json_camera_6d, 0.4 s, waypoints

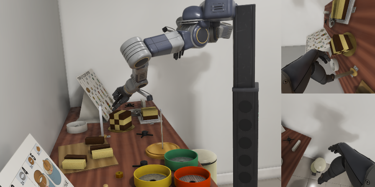R 227 -233 1919, -6 98 19, 7 -19 98, 96, tips 15 -12 123, 21 106 124, 4 106 125, -13 107 122, -28 104 102. L -132 71 1525, -67 73 16, -1 21 -98, 46, tips 15 -16 124, 24 -77 125, 6 -77 126, -10 -40 66, -22 -39 60. Base. Camera 515, -7 -98 -20
{"right": {"position": [0.227, -0.233, 1.919], "rotation": [-0.996, -0.075, 0.056, 0.069, -0.187, 0.980], "gripper": 0.096, "thumb": [0.015, -0.012, 0.123], "index": [0.021, 0.106, 0.124], "middle": [0.004, 0.106, 0.125], "ring": [-0.013, 0.107, 0.122], "little": [-0.028, 0.104, 0.102]}, "left": {"position": [-0.132, 0.071, 1.525], "rotation": [0.745, 0.653, 0.133, -0.009, 0.210, -0.978], "gripper": 0.046, "thumb": [0.015, -0.016, 0.124], "index": [0.024, -0.077, 0.125], "middle": [0.006, -0.077, 0.126], "ring": [-0.010, -0.040, 0.066], "little": [-0.022, -0.039, 0.060]}, "base": [0.000, 0.000, 0.000]}

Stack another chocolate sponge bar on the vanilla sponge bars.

{"right": {"position": [0.227, -0.234, 1.919], "rotation": [-0.996, -0.074, 0.056, 0.069, -0.189, 0.980], "gripper": 0.096, "thumb": [0.015, -0.012, 0.123], "index": [0.021, 0.106, 0.124], "middle": [0.004, 0.106, 0.125], "ring": [-0.013, 0.107, 0.122], "little": [-0.028, 0.104, 0.102]}, "left": {"position": [-0.185, 0.181, 1.424], "rotation": [0.737, 0.672, 0.074, -0.091, 0.207, -0.974], "gripper": 0.046, "thumb": [0.015, -0.016, 0.124], "index": [0.024, -0.077, 0.125], "middle": [0.006, -0.077, 0.126], "ring": [-0.010, -0.041, 0.065], "little": [-0.021, -0.039, 0.060]}, "base": [0.000, 0.000, 0.000]}
